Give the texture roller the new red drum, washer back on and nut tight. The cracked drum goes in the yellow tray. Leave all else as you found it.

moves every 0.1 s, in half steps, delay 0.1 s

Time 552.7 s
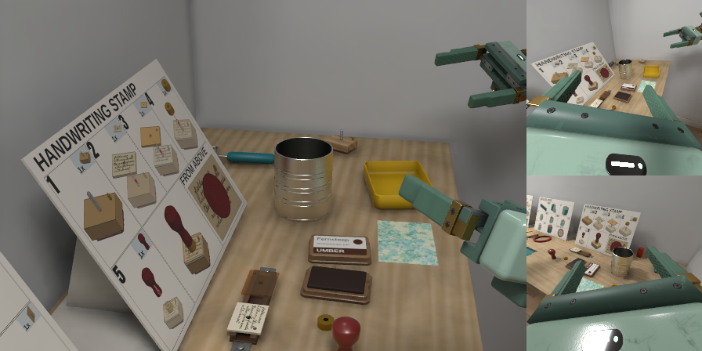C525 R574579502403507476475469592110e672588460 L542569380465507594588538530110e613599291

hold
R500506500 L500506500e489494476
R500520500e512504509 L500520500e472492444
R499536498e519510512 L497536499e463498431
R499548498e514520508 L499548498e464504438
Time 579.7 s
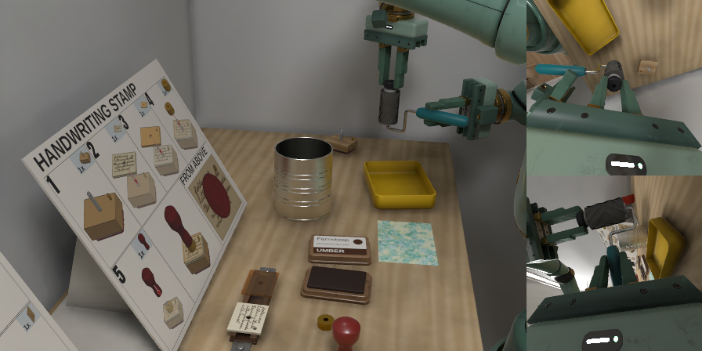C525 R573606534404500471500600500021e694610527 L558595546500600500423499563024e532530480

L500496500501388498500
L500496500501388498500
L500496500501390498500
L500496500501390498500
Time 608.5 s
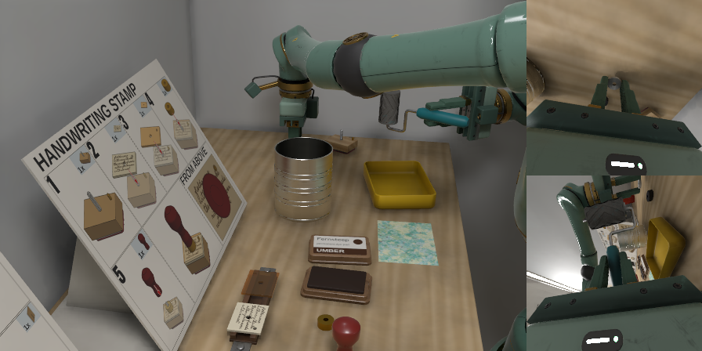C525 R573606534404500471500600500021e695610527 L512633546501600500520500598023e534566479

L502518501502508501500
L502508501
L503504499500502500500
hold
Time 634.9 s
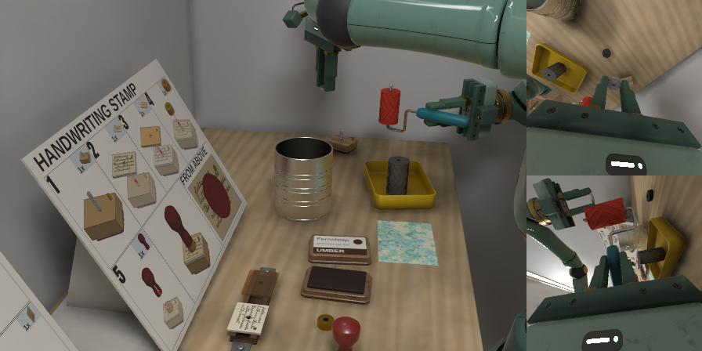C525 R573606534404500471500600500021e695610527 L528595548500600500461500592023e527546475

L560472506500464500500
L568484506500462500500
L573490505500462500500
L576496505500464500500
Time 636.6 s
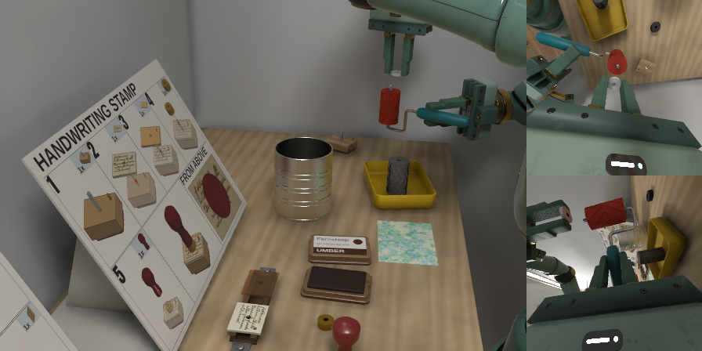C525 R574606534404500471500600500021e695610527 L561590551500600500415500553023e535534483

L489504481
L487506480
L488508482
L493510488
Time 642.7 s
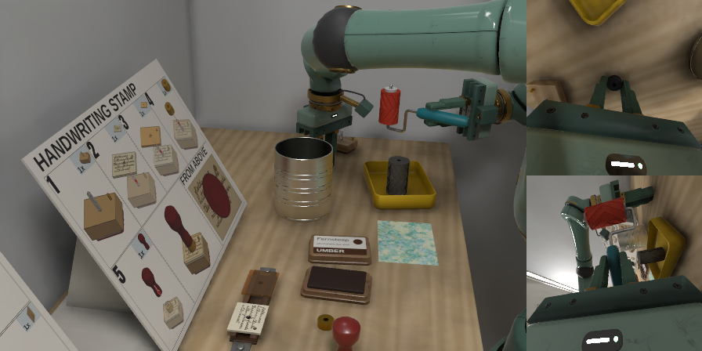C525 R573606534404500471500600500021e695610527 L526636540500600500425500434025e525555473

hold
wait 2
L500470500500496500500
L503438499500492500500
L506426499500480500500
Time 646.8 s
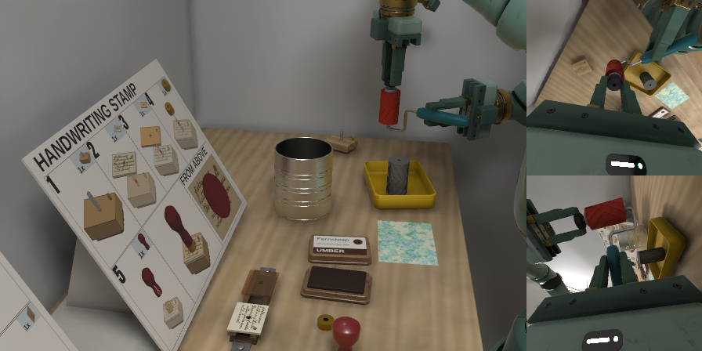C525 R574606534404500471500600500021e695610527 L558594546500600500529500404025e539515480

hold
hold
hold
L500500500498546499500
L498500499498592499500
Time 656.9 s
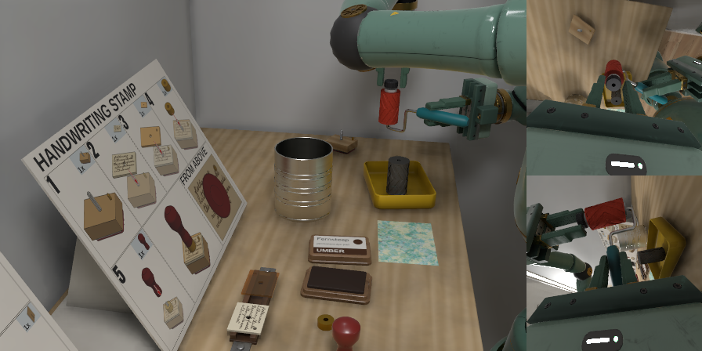C525 R573606534404500471500600500021e695610527 L558595546500600500598500480032e532556480

L500498500500388500500
L500498500500388500500
L501498498502388501500
L501498498502388501500
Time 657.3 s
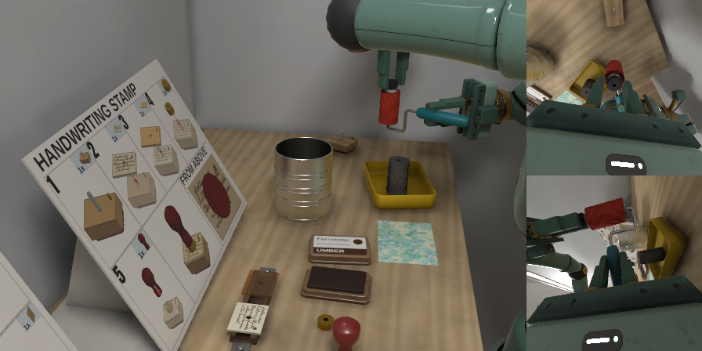C525 R573606534404500471500600500021e695610527 L558595546500600500580500560032e531549480

L500498500501388498500
L500498500501388498500
L500498500500390500500
L500498500500390500500
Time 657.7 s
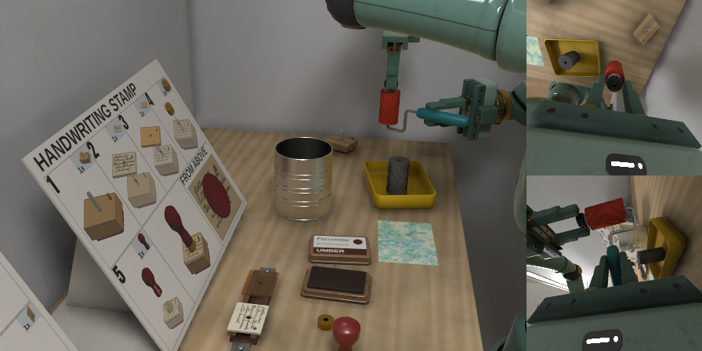C525 R573606534404500471500600500021e695610527 L558595546500600501509499600032e530540479

L500498500500388500500
L500498500500388500500
L501498498500388500500
L501498498501388498500
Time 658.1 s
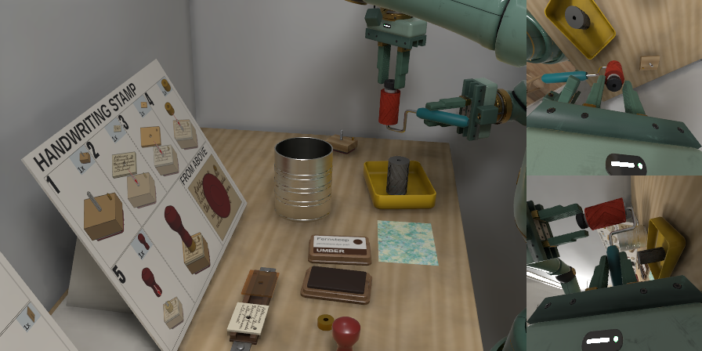C525 R573606534404500471500600500021e695610527 L558595546500600500432500574032e531532479

L500498500501390498500
L500498500500390500500
L500498500500388500500
L500498500500390500500
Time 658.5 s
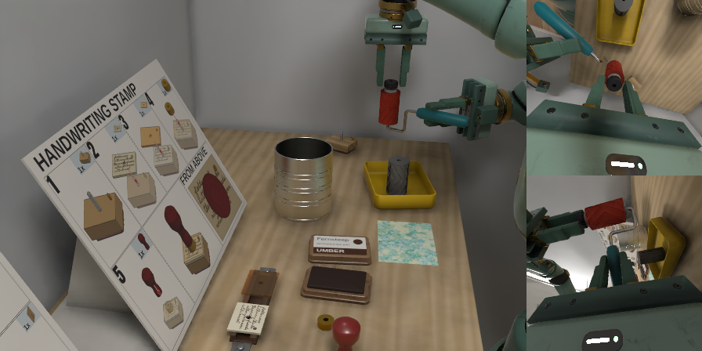C525 R573606534404500471500600500021e695610527 L558595546500600500400500499032e534523480

L500498500500390500500
L501498498503390499500e511480502
L501498498503388499500e503492499
L501498498501388498500e499502502
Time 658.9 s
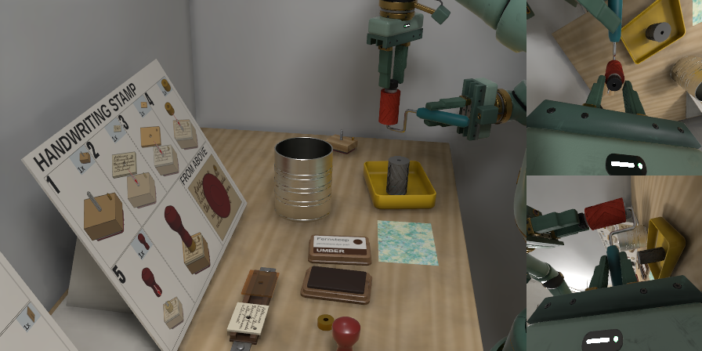C525 R574606534404500471500600500021e695610527 L558595546500600500434500425032e538517480

L500498500500390500500e502500501
L500498500500390500500
L501500498501404498468
L500498500500482500500
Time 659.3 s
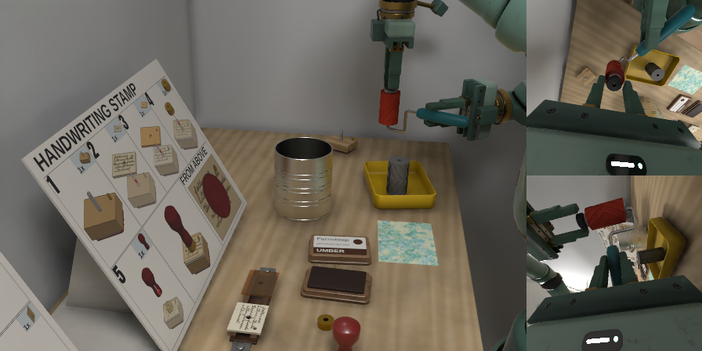C525 R573606534404500471500600500021e695611527 L558595546500600500510500400032e539515481

L501500498500564500500
L501500498500604500500
L499500497500612500500
L501500498500612500500
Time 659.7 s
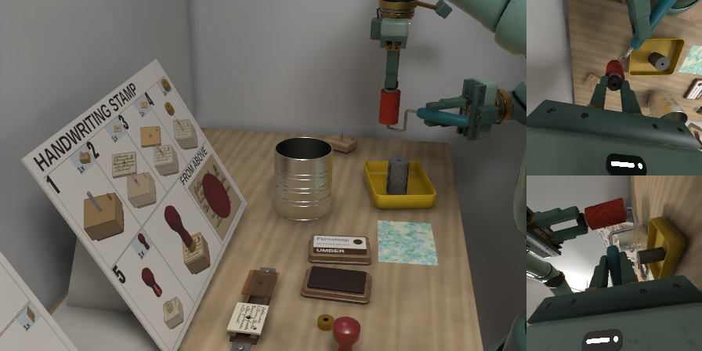C525 R574606534404500471500600500021e695611527 L558594546500600500465500406024e537518480

L501502498499612502500
L501502498497612501500
L501500498498610499500
L501500498498612499500
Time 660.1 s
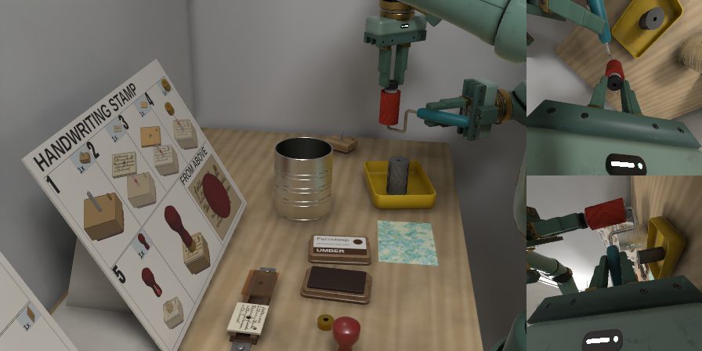C525 R574606534404500471500600500021e695611528 L558594546500600500407500463024e532527479

L501502498499612502500
L501502498500610500500
L501502498498610499500
L501502498497610501500
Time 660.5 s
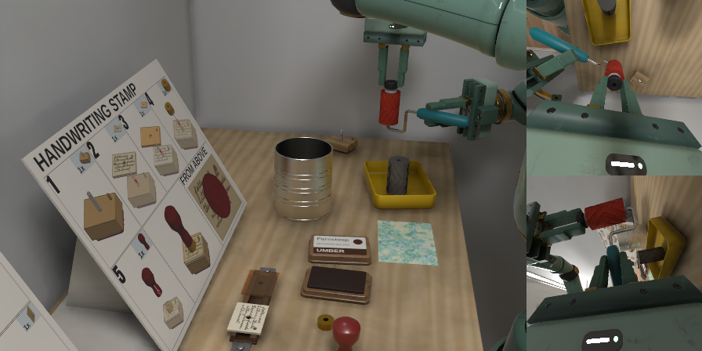C525 R574606534404501471500600500021e695611528 L558595546500600501410500544024e530536479

L501500498499612502500
L501500498500612500500
L501502498498612499500
L501502498498612499500
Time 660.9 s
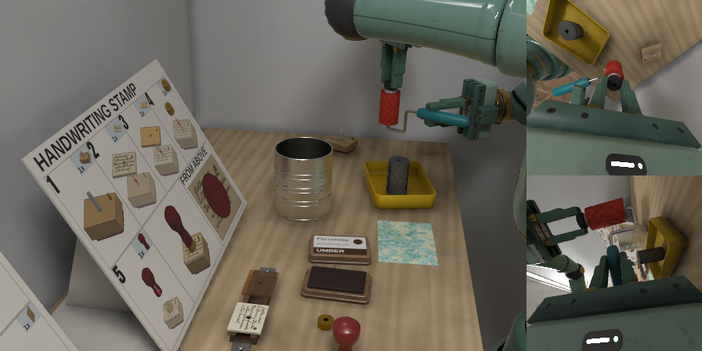C525 R574606534404501471501600500021e695611528 L558595546500600501473499596024e530544479

L501500498500612500500
L502500497500612500500
L502502497497610501500e514542504
L501502498497610501500
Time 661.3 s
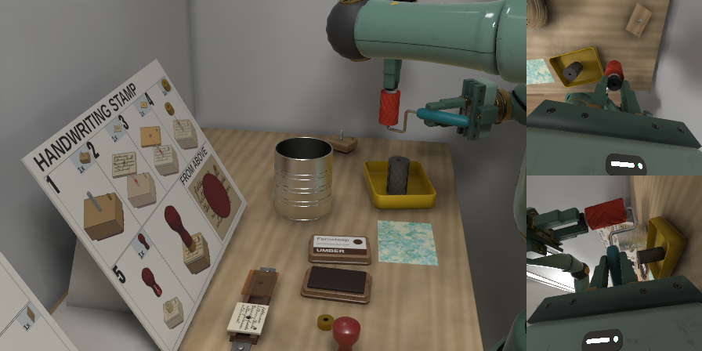C525 R574606534404500471501600500021e695611528 L558595546500600501553499585024e531552480

L501502498498612499500
L501502498498612499500
L501502498500612500500e507514504
L503502499500612500500e502504501
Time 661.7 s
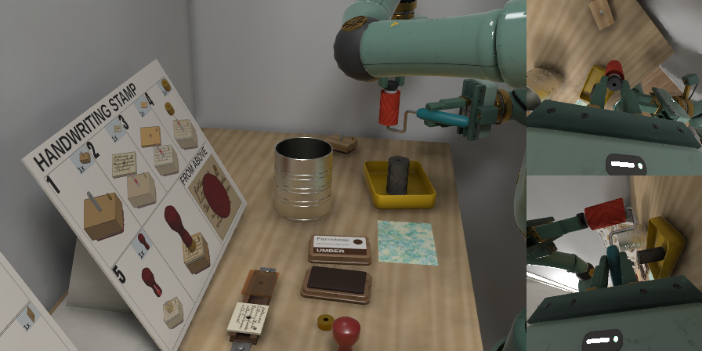C525 R574606534404500471500600500021e695610528 L558595546500600501598500518024e534560481

L502502497499612502500e501498503
L502502497497612501500e502502501
L501502498498604499500e503506502
L503502499498566499500
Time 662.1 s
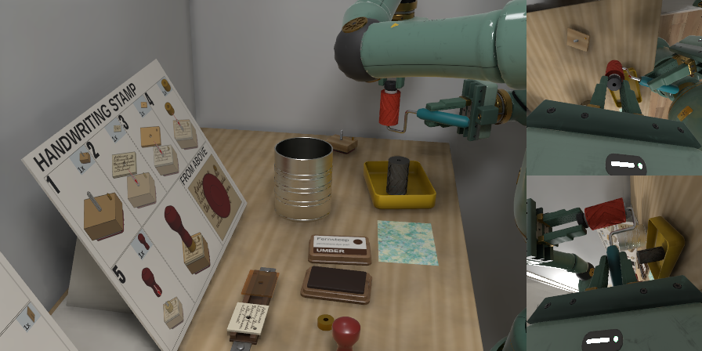C525 R574606534404500471500600500021e695610528 L558595546500600500585501448024e534560481

L504502498500524500500
hold
hold
L503502499498452499514
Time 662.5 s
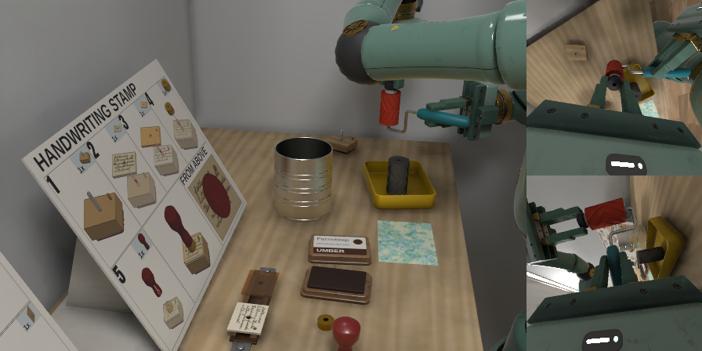C525 R574607534404501471501600500021e695610528 L558595546500600501566501425024e534561481

L503500499498406499508
L501500498500388500500
L501498498502388501500
L500498500502388501500
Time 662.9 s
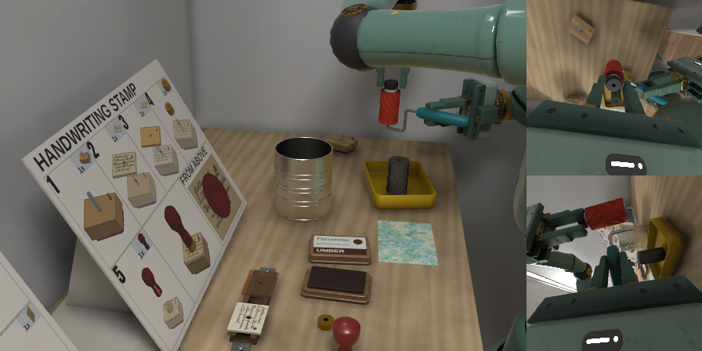C525 R573606534404500471500600500021e695610527 L558595546500600500598500481032e532556480

L500498500500388500500e494468498
L500498500501388498500
L500498500501388498500
L500498500500388500500
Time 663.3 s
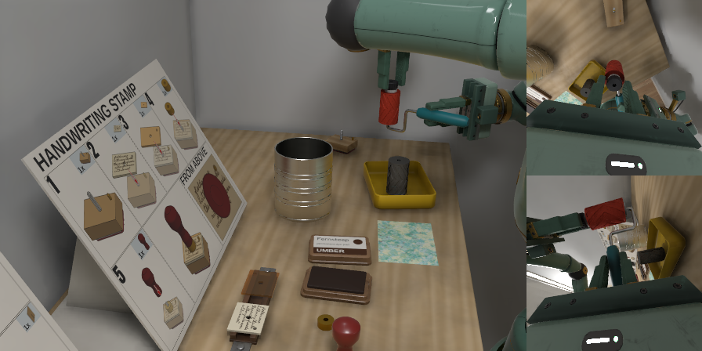C525 R573606534404500471500600500021e695610527 L558595546500600500580500560032e530548480

L500498500500388500500
L501498498500390500500
L499498497500390500500
L500498500500388500500
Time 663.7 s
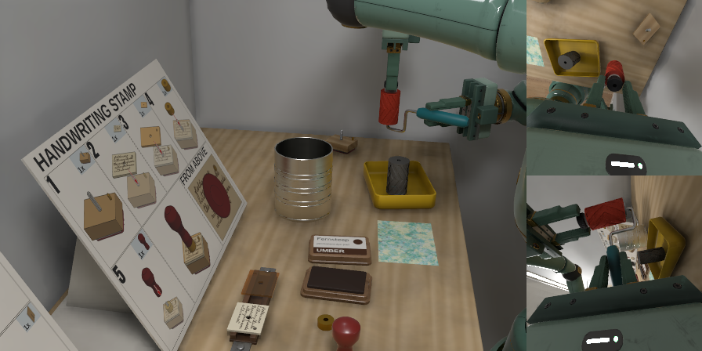C525 R574606534404500471500600500021e695610527 L558595546500600500509500600032e530540479

L500498500500388500500
L500498500500390500500
L500498500502390501500
L500496500502388501500
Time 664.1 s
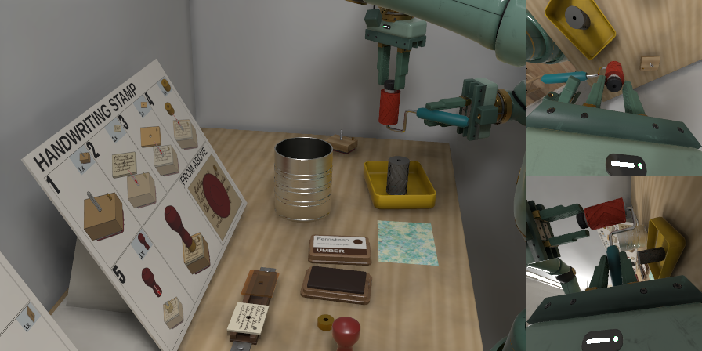C525 R574606534404500471500600500021e695610527 L558595546500600500432500574032e531532479

L501496498501390498500
L501498498501390498500
L500498500501388498500
L500498500500388500500
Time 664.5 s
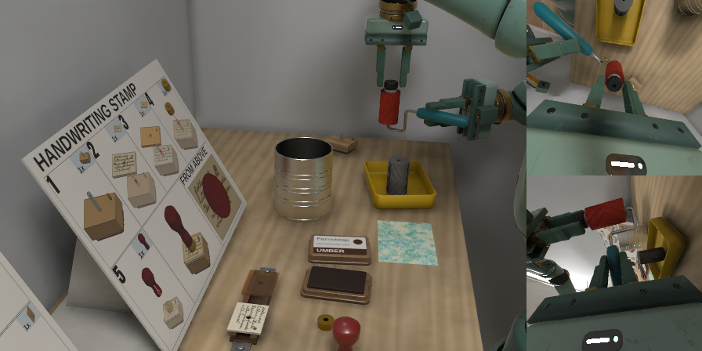C525 R573606534404500471500600500021e695610527 L558595546500600500400500499032e534523480

L502498501500390500500
L500498500501390498500e509484501
L500498500501390498500e503494499
L501500498501388498500e497504501
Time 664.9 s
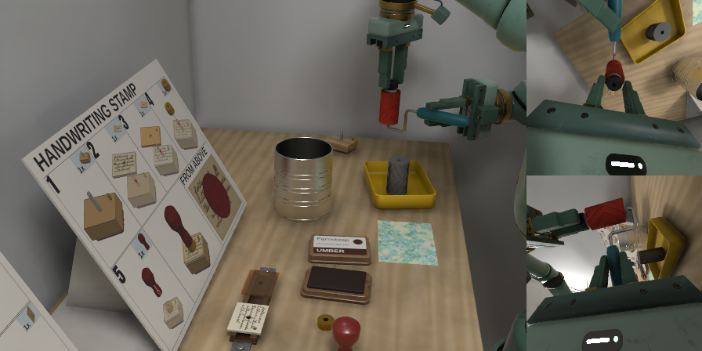C525 R574606534404500471500600500021e695610527 L558595546500600500433500425032e538517480

L501500498500388500500e498502499
L501500498500388500500
L500498500500404500468
L500498500500482500500
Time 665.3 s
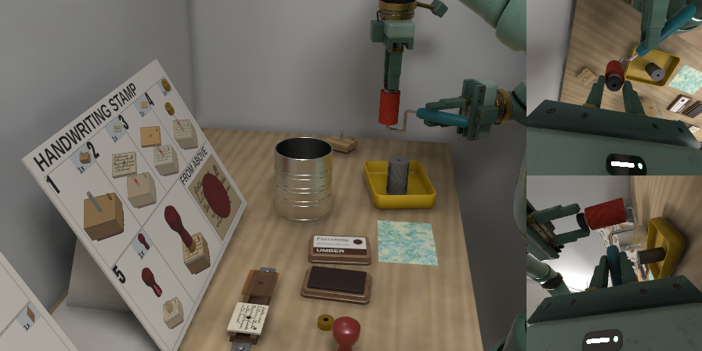C525 R573606534404500471500600500021e695610527 L558595546500600500510500400027e539516481

L501498498500564500500
L498500499500604500500
L500500500500612500500
L501500498500612500500
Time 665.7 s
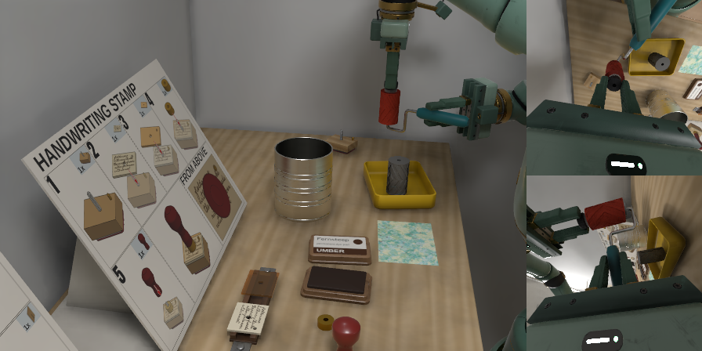C525 R573606534404500471500600500021e695610527 L558595546500600500465500406024e537519480

L501500498500610500500
L501500498498612499500
L501500498498612499500
L501500498498612499500
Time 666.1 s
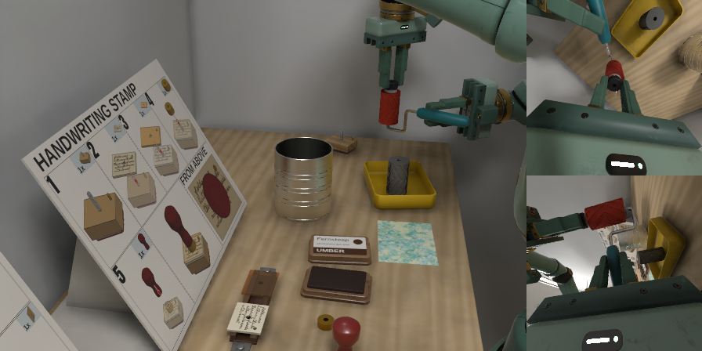C525 R574606534404500471500600500021e695610527 L558595546500600500407500463024e532528479

L501500498498612499500
L501500498498610499500
L501500498498610499500
L501500498498610499500
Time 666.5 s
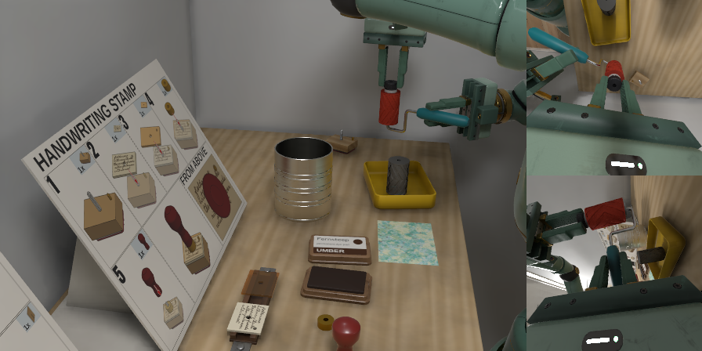C525 R574606534404500471500600500021e695610528 L558595546500600501410500544024e530536479

L501500498498612499500
L501500498498612499500
L501500498498612499500
L502500497499612502500
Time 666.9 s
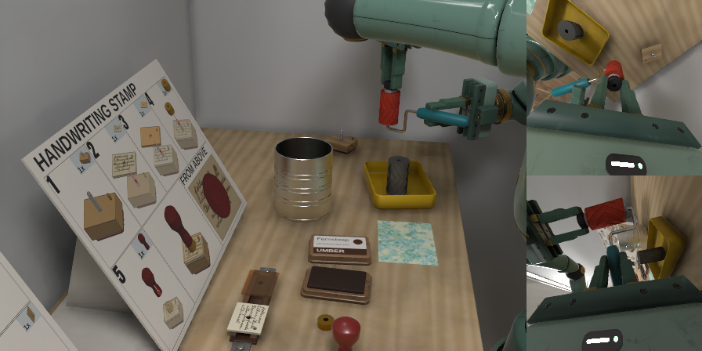C525 R574606534404500471500600500021e695610528 L558595546500600501462499593024e530545479

L502500497499612502500
L501502498497612501500
L501502498497612501500
L501502498498610499500
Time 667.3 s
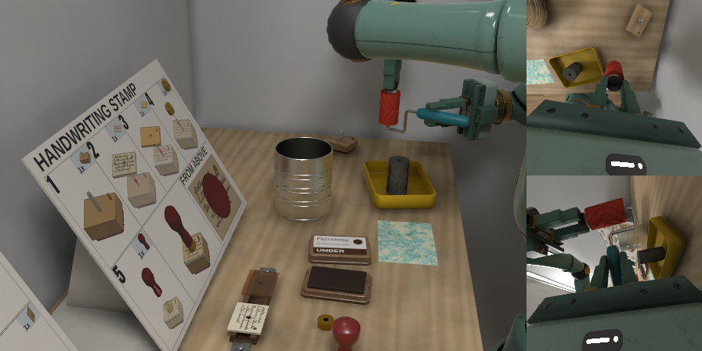C525 R574606534404500471500600500021e695610527 L558595546500600501553499585024e531552480

L502500497498610499500e516540506
L502502497497612501500
L503502499499612502500e511520505
L503502499497612501500e503502502
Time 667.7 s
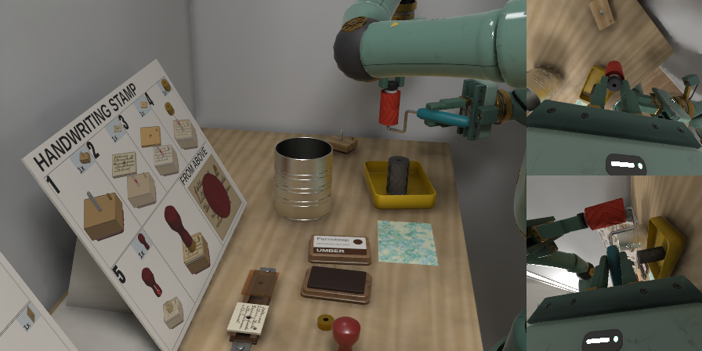C525 R574606534404500471500600500021e695610527 L558595546500600501596500528024e534560481

L501500498498612499500e499498502
L502500497500612500500
L502502497500604500500
L503502499498564499500
